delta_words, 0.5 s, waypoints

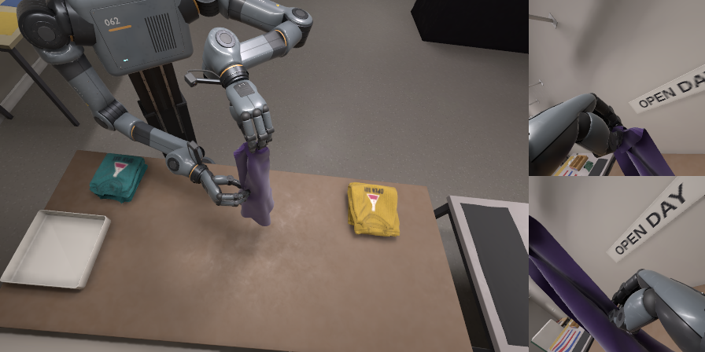R -8 667 327, 99 12 8, 8 -1 -100, 1, tips 18 39 123, 24 57 124, 6 56 125, -13 52 121. L 7 460 343, 24 85 -47, -43 53 73, 0, tips 16 -45 120, 25 -58 124, 6 -58 123, -13 -54 121. Base. Camera 1085, 6 87 49, 100 -7 0

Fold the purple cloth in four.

R right 3 down 1 tipaway 0 close 1t500501500i500499500m500500499r500500500 L left 1 up 1t504483492i499514494m500506497r500500500 B500500500
